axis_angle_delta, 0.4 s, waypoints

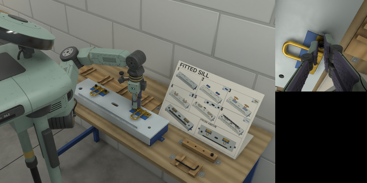R 589 -58 91, 0 0 -100, 86 50 0, 10. Base. Camera -156 -898 976, 54 60 -59, 75 -67 1

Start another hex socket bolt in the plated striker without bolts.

position: 0.1 0.0 0.0; rotation: 0.51 0.20 0.84 0.2; gripper: 2.2
base: 0.0 0.0 0.0
